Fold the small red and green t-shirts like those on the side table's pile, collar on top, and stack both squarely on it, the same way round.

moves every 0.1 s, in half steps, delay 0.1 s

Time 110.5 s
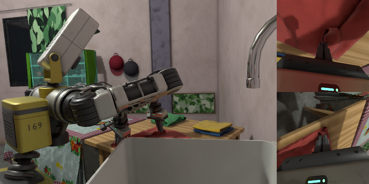C508 R470601520483586548435454560003e526520450 L528599556519596521426500568003e446537543

hold
hold
hold
L500500500502500501500
R500500500
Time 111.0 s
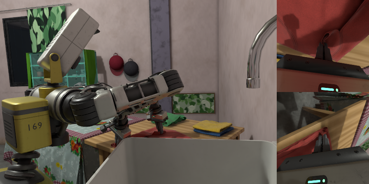C508 R470601520483585549435453560003e527522449 L528601556519596522426500567003e446538543

hold
R500500500500500500510 L500500500500500500510
R500500500500500500505 L500498500500500500506
R500496500500500500503 L501498498500500500505
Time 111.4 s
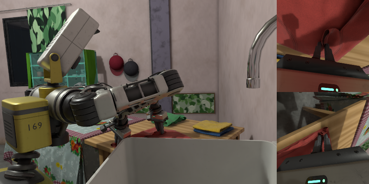C508 R470601520483585549435453559013e527521449 L528601556519596522426499567013e446538543

R503496499 L503498499500500500503
R503494499500500500511 L503496499500500500504
R501494498 L502496497
R501494498 L503498495
